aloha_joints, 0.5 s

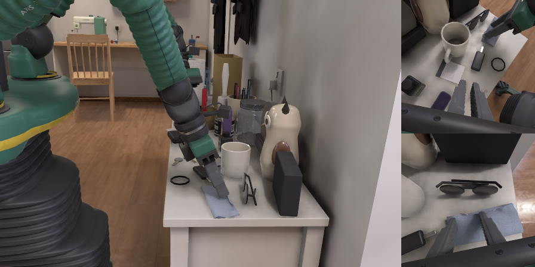R joints 28 54 44 116 73 -31 91, 547 -131 27, 42 3 -91, 8 -100 1, 43. L joints 0 30 -6 115 57 40 61, 503 111 132, 20 -47 -86, -92 -39 1, 12. Torso joints 464. Base. Camera 392 -855 397, 14 94 -31, 99 -13 3
[0.000, 0.519, -0.113, 2.013, 0.989, 0.699, 1.072, 0.11, 0.483, 0.946, 0.763, 2.030, 1.269, -0.544, 1.594, 0.39, 0.464, 0.000, 0.000, 0.000]

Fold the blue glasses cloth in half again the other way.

[0.000, 0.519, -0.112, 2.013, 0.990, 0.700, 1.072, 0.11, 0.453, 0.972, 0.749, 1.948, 1.343, -0.533, 1.509, 0.39, 0.464, 0.000, 0.000, 0.000]
